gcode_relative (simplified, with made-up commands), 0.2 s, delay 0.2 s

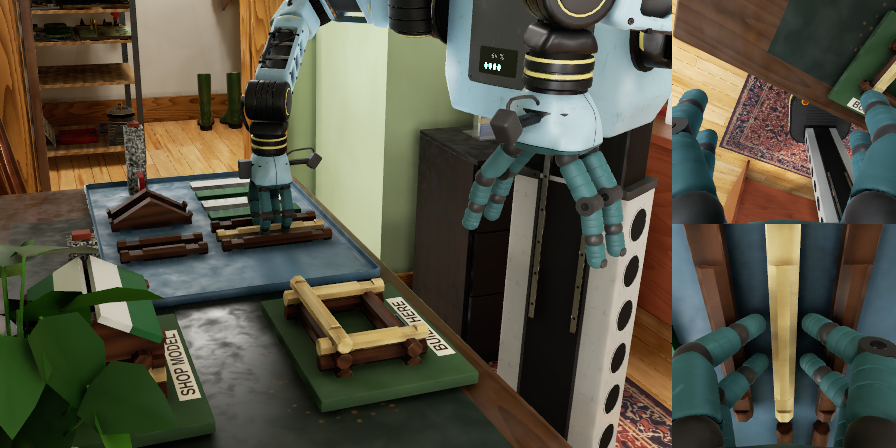R 273 -380 22, -1 0 -100, 45 89 -1, 26, tips 19 -21 131, 19 21 131, -19 21 131, -19 -21 131. L 508 263 254, 0 0 -100, 0 -100 0, 112, tips 19 66 131, 19 -66 131, -19 -66 131, -19 66 131. Base. Camera 1165 617 527, -68 -64 -35, -69 72 1

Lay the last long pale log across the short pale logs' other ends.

T1 G91 G1 X0.0 Y0.0 Z0.0 A0.0 B0.0 C0.0 S17.0
T1 M100 (thumb) 0.0 2.0 0.0
T1 M100 (index) 0.0 -2.6 0.0
T1 M100 (middle) 0.0 -2.5 0.0
T1 M100 (ring) 0.0 2.9 0.0
